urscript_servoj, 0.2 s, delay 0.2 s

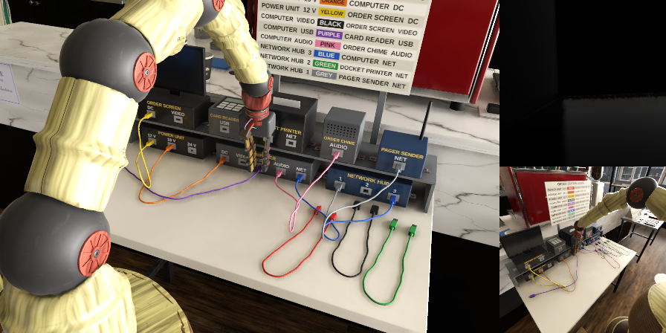R joints -24 39 25 69 0 36 0, 718 305 52, 17 8 -98, 40 -92 0, 27. Torso joints 171. Base. Camera -83 -434 682, 62 60 -51, 71 -70 3
servoj([-0.4163, 0.6795, 0.4320, 1.1981, 0.0037, 0.6343, 0.0069])
rq_move(203)
set_torso([0.171])
set_base([0.000, 0.000, 0.0000])

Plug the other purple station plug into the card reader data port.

servoj([-0.4189, 0.5755, 0.4002, 1.2384, 0.0221, 0.7311, -0.0775])
rq_move(186)
